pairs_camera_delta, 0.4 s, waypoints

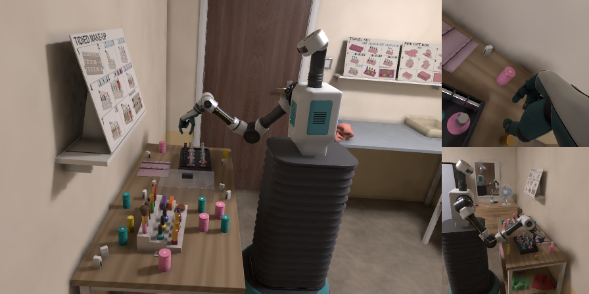R -198 -85 1771, -9 94 34, -100 -9 -2, 18, tips 15 24 124, 15 70 125, 6 43 74, -10 40 66, -21 39 60. Base. Camera 751, 8 -92 -39

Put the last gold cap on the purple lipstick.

position x=-1 y=+1 z=-1 rotation rx=+0.0 ry=+0.0 rz=-0.1 grip=+1 thumb thumb_x=+0 thumb_y=+0 thumb_z=+0 index index_x=+0 index_y=+0 index_z=+0 middle middle_x=+0 middle_y=+0 middle_z=+0 ring ring_x=+0 ring_y=+0 ring_z=+0 little little_x=+0 little_y=+0 little_z=+0 | base forward=+0 left=-31 turn_left=-0.8
